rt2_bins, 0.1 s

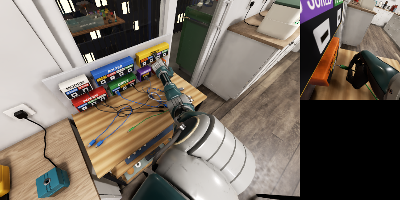R 470 -715 38, 34 -17 -93, -47 -88 -1, 0, tips 16 37 106, 20 52 108, 6 45 63, -10 43 55, -22 42 50. Base. Head -52 52. Camera 99 -65 673, 38 -48 -79, -78 -62 0

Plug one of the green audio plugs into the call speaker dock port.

0 130 127 128 128 128 128 255 128 128 128 128 128 128 128 128 128 128 128 128 128 128 128 128 128 128 128 128
